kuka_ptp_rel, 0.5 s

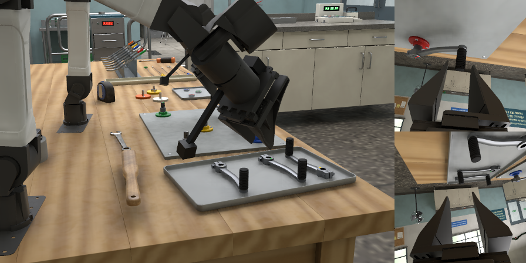R joints -3 3 113 23 63 -28, 470 -261 112, 61 43 -67, -58 81 0, 40. L joints -2 3 117 23 92 2, 450 319 78, 60 6 -80, -9 100 1, 40. Camera 313 -986 349, 7 96 -29, 100 -8 -1

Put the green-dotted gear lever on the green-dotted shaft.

R: PTP_REL {A1 6.72, A2 20.47, A3 -22.71, A4 4.47, A5 1.65, A6 -0.70}
R: GRIP(40.6)
L: PTP_REL {A1 -4.11, A2 -27.81, A3 16.82, A4 0.29, A5 -0.19, A6 -0.48}
